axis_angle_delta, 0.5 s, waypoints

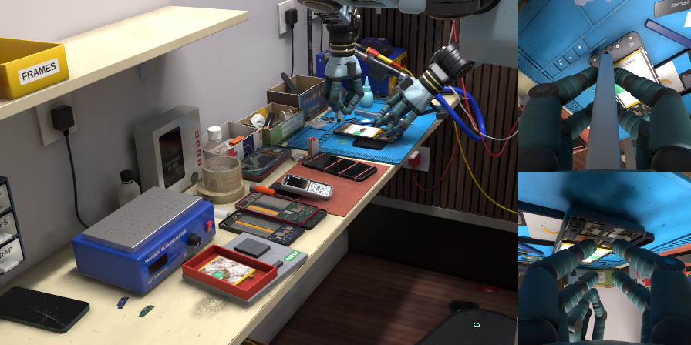R 376 -25 44, 54 47 -70, -66 75 0, 13, tips 19 -15 132, 19 15 132, -19 15 131, -19 -14 131. L 478 11 78, -5 5 -100, -35 -94 -2, 7, tips 18 13 131, 19 -10 131, -19 -5 130, -19 5 130. Base. Camera -528 1255 645, 66 -62 -42, -70 -71 -5

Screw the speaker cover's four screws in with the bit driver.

right position: 0.1 -0.2 -0.7; rotation: -0.64 0.60 -0.47 0.8; gripper: 1.1; thumb: 0.1 0.0 -0.1; index: 0.0 -0.2 -0.1; middle: 0.0 0.0 0.0; ring: 0.0 0.0 0.0
left position: 2.3 1.4 -0.5; rotation: 0.01 0.00 -1.00 74.0; gripper: 0.0; thumb: 0.1 -1.6 -0.7; index: 0.1 2.5 -1.4; middle: 0.0 2.0 -1.2; ring: 0.0 -2.0 -1.2
base: 0.0 0.0 0.0
